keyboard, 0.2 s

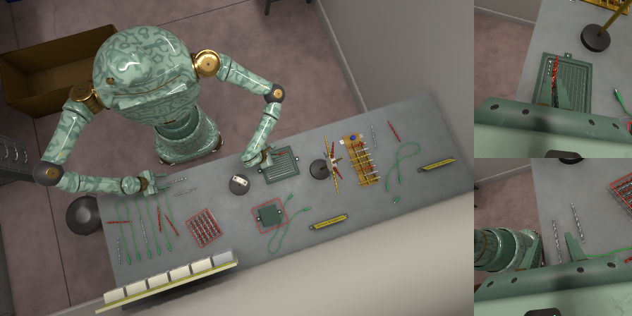R -330 1382 159, 63 75 20, 30 0 -95, 46. L 195 1383 285, 64 75 20, 30 0 -95, 7. Base. Camera 1463, 1 98 19, 100 -1 0

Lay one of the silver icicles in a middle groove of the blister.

R> d7 f7 w2 x18 L> d2 f5 w4 x2
